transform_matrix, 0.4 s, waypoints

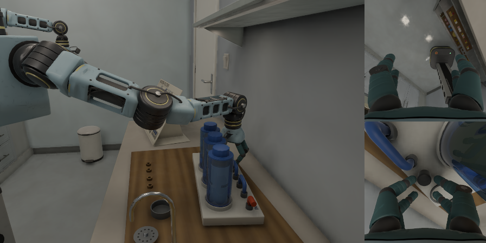R 513 -567 61, 10 1 -99, -2 100 0, 32, tips 19 -24 131, 19 24 131, -19 23 131, -19 -24 131. L 448 319 325, 0 0 -100, 0 -100 0, 112, tips 19 66 131, 19 -66 131, -19 -66 131, -19 66 131. Base. Camera -249 -842 470, 79 52 -32, 55 -84 0
right matrix: -0.994 -0.023 0.105 0.513 -0.023 1.000 0.007 -0.567 -0.105 0.005 -0.994 0.061; gripper: 0.032; thumb: 0.019 -0.024 0.131; index: 0.019 0.024 0.131; middle: -0.019 0.023 0.131; ring: -0.019 -0.024 0.131
left matrix: 1.000 0.001 -0.001 0.448 0.001 -1.000 0.000 0.319 -0.001 0.000 -1.000 0.325; gripper: 0.112; thumb: 0.019 0.066 0.131; index: 0.019 -0.066 0.131; middle: -0.019 -0.066 0.131; ring: -0.019 0.066 0.131
base: 0.000 0.000 0.000

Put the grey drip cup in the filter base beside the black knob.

right matrix: -0.994 -0.040 0.103 0.523 -0.039 0.999 0.010 -0.560 -0.104 0.006 -0.995 0.139; gripper: 0.034; thumb: 0.019 -0.025 0.131; index: 0.019 0.025 0.131; middle: -0.019 0.025 0.131; ring: -0.019 -0.025 0.131
left matrix: 1.000 0.001 -0.001 0.447 0.001 -1.000 -0.001 0.319 -0.001 0.001 -1.000 0.325
